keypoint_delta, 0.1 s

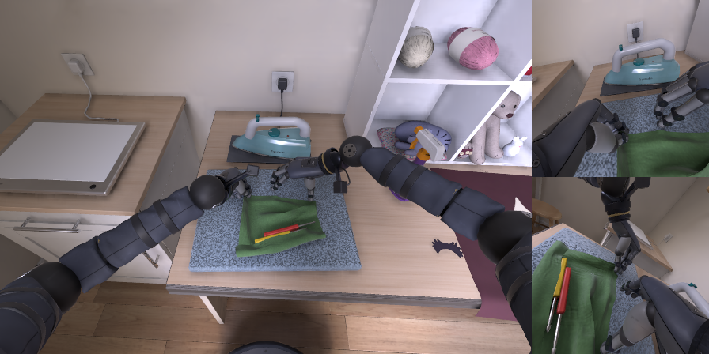R 77 590 436, -15 99 -1, -95 -14 27, 96, tips 15 -9 124, 21 102 126, 4 102 125, -13 102 122, -28 102 104. L -55 596 440, 41 90 11, 25 0 -97, 0, tips 15 -41 125, 23 -52 126, 4 -48 125, -13 -47 122, -28 -49 109. Base. Head 0 50. Camera 1393, 0 77 64, 100 0 0

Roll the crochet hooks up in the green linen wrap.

R500500500495500501504501498t500500500i500500500m500500500r500500500l500500500 L500500500500501500500501500t501481492i498513495m500505497l500500500 B500500500 E500499
